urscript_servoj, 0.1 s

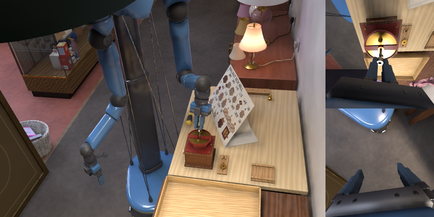R joints 78 -10 71 0 -62 0, 132 -449 702, 0 0 -100, 98 22 0, 94. L joints -17 3 118 13 -107 -39, 446 54 1028, 15 -27 -95, 87 49 0, 16. Torso joints 807. Base. Camera 1445 -656 2111, -70 37 -61, 53 84 -10
servoj([1.3530, -0.1675, 1.2448, 0.0000, -1.0739, -0.0047]) # right
rq_move(0) # right
servoj([-0.2943, 0.0488, 2.0520, 0.2276, -1.8643, -0.6754]) # left
rq_move(211) # left
set_torso([0.807])
set_base([0.000, 0.000, 0.0000])

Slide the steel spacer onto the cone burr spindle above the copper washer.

servoj([-0.2946, 0.0446, 2.0456, 0.2269, -1.8537, -0.6778]) # left
rq_move(254) # left
set_base([0.000, 0.000, 0.0001])
